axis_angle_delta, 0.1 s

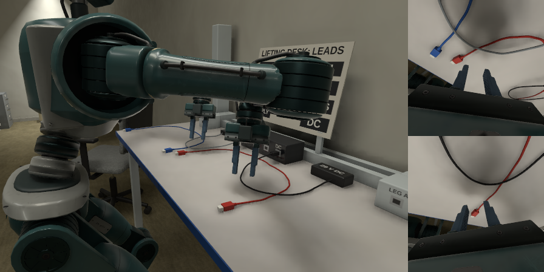R 357 -216 65, -25 -22 -94, 66 -75 0, 35. L 392 119 70, -27 -25 -93, 68 -73 0, 35. Base. Camera -26 -709 337, 46 85 -28, 88 -47 0

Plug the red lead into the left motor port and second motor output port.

right position: -2.6 -1.4 -0.2; rotation: 0.00 -0.01 -1.00 18.1
left position: -2.2 0.6 -0.2; rotation: -0.01 -0.02 -1.00 18.0
base: 0.0 0.0 0.0
